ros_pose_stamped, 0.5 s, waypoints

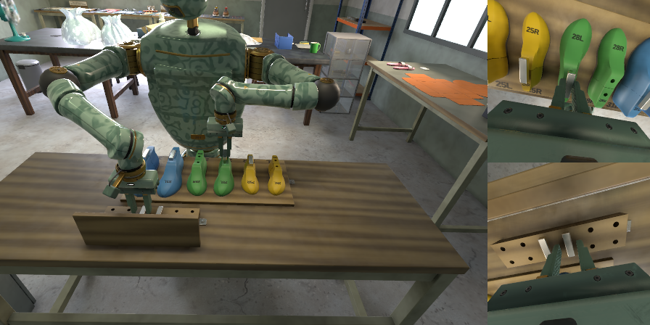R 585 -101 53, 0 0 -100, 0 -100 0, 30. L 365 123 107, 0 0 -100, 0 -100 0, 13. Base. Camera 1116 157 590, -82 3 -57, 1 100 5
right_pose: {position: {x: 0.5850, y: -0.1009, z: 0.0529}, orientation: {x: -1.000, y: -0.001, z: 0.000, w: 0.000}}
right_gripper: {position: 0.0298}
left_pose: {position: {x: 0.3654, y: 0.1225, z: 0.1072}, orientation: {x: 1.000, y: 0.001, z: 0.002, w: 0.000}}
left_gripper: {position: 0.0128}
base: {forward: 0.0000, left: 0.0000, turn_left: 0.000}

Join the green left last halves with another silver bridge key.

right_pose: {position: {x: 0.5849, y: -0.1001, z: 0.0438}, orientation: {x: -1.000, y: -0.002, z: 0.000, w: 0.000}}
left_pose: {position: {x: 0.3656, y: 0.1222, z: 0.0940}, orientation: {x: 1.000, y: 0.001, z: 0.003, w: 0.000}}
left_gripper: {position: 0.0003}
base: {forward: 0.0000, left: 0.0001, turn_left: 0.000}
